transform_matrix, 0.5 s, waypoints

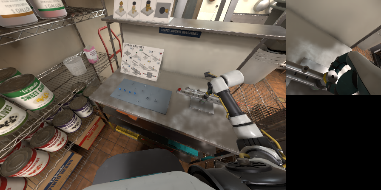R 470 -551 1025, 1 0 -100, 76 -65 0, 23, tips 15 28 124, 24 66 125, 6 66 125, -10 41 57, -22 42 51. Base. Camera 70 -18 1525, 65 -8 -76, -13 -99 0
matrix: 0.651 0.759 0.005 0.470 0.759 -0.651 0.005 -0.551 0.007 0.001 -1.000 1.025; gripper: 0.023; thumb: 0.015 0.028 0.124; index: 0.024 0.066 0.125; middle: 0.006 0.066 0.125; ring: -0.010 0.041 0.057; little: -0.022 0.042 0.051
base: 0.000 0.000 0.000

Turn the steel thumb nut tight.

matrix: 0.978 -0.208 0.000 0.471 -0.208 -0.978 0.004 -0.552 -0.001 -0.004 -1.000 1.026; gripper: 0.008; thumb: 0.017 0.045 0.119; index: 0.022 0.056 0.123; middle: 0.006 0.058 0.122; ring: -0.010 0.043 0.056; little: -0.021 0.042 0.051
